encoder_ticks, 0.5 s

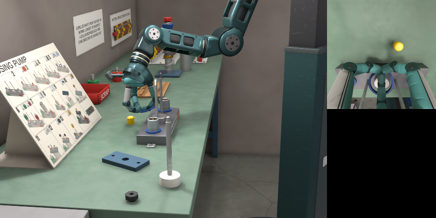R joints -58 16 89 22 -72 146, 280 399 55, -1 0 -100, 2 -100 0, 2, tips 0 -9 136, 8 5 136, -9 5 137. Torso joints 737. Base. Camera -679 1354 477, 64 -71 -29, -75 -66 -3
1386,2225,3065,2300,1233,3713,2,0,-9,136,8,5,136,-9,5,137,737,0,0,2048

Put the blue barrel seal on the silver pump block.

1362,2170,3131,2287,1232,3740,0,0,-6,133,2,3,132,-1,0,130,737,0,0,2048
